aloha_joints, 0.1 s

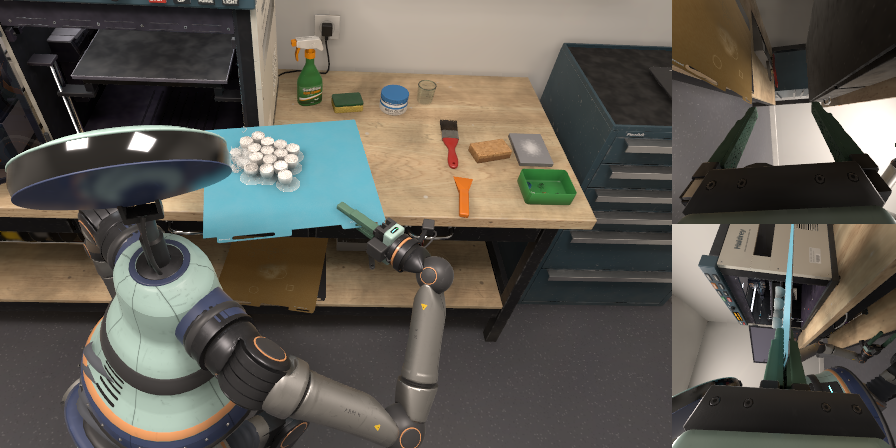R joints 43 47 -13 112 -48 66 50, 385 -110 747, 0 100 -2, 1 -2 -100, 1. L joints 3 40 -99 57 -101 -87 73, 252 278 167, 95 -31 -5, 4 -2 100, 80. Torso joints 114. Camera -155 -569 1488, 50 44 -74, 70 -71 5
[0.046, 0.705, -1.728, 0.992, -1.758, -1.523, 1.270, 1.00, 0.749, 0.816, -0.221, 1.959, -0.836, 1.157, 0.867, 0.01, 0.114]

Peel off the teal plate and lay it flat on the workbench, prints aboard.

[0.045, 0.700, -1.728, 0.983, -1.758, -1.525, 1.273, 1.00, 0.664, 0.783, -0.167, 1.802, -0.790, 1.266, 0.697, 0.00, 0.115]
